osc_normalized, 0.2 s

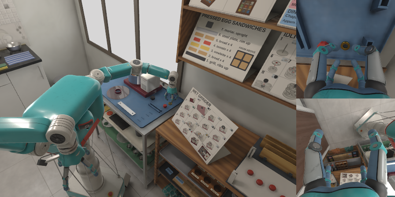R 315 -366 395, 0 0 -100, 0 100 0, 126, tips 0 -73 123, 72 0 123, 0 72 123, -72 0 123. L 526 549 59, 1 -1 -100, -29 96 -1, 46, tips 0 30 123, 29 0 124, 0 -30 123, -30 0 123. Base. Camera 667 -666 1035, -21 75 -63, 96 27 0

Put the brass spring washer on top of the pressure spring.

[0.000, 0.000, 0.000, 0.000, 0.000, 0.000, -1.00, 0.000, 0.000, 0.000, 0.000, 0.000, 0.000, 0.000, 0.000, 0.000, 0.000, 0.000, 0.000, -0.001, 0.000, -0.019, 0.000, 0.000, 0.000, 0.27, 0.000, 0.000, 0.000, 0.000, 0.000, 0.000, 0.000, 0.000, 0.000, 0.000, 0.000, 0.000, 0.000, 0.000, 0.000]
